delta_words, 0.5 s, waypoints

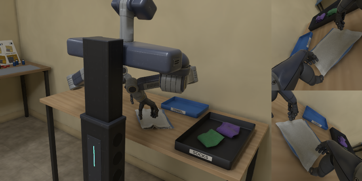R 82 586 1288, 0 100 0, 85 0 52, 62, tips 15 9 124, 21 86 125, 4 85 125, -13 86 122, -28 89 109. L 31 587 1503, 0 100 0, -100 0 8, 51, tips 15 -14 125, 21 -80 125, 4 -80 126, -12 -80 121, -27 -83 110. Base. Camera 661, 1 32 95, 100 -3 0

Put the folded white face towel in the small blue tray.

R right 82 up 18 away 50 tipaway 3 ccw 31 tipleft 1 open 3t500498500i500501500m500501500r500501500l500500500 L left 3 up 18 near 25 tipnear 2 ccw 31 tipright 2 open 1t500501500i500500500m500500500r500499500l500500500 B500500500
